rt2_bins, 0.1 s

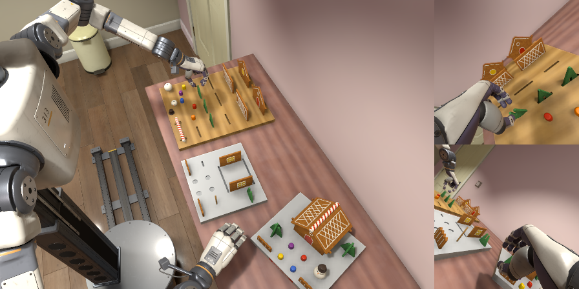R 490 -228 111, 46 49 -74, 52 53 67, 30, tips 15 24 124, 21 69 126, 4 69 125, -12 70 122, -27 72 109. L 484 452 89, 0 0 -100, -99 -11 0, 22, tips 15 -28 124, 23 -65 125, 6 -65 125, -10 -40 66, -22 -39 59. Base. Camera 463 -589 1070, 4 59 -81, 98 -16 -7

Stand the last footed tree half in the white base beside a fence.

0 128 128 128 128 128 128 175 128 128 128 128 128 128 128 128 128 128 128 128 128 128 128 128 128 122 128 128 128 196 128 128 128 128 128 128 128 128 128 128 128 128 128 128 128 128 128 128
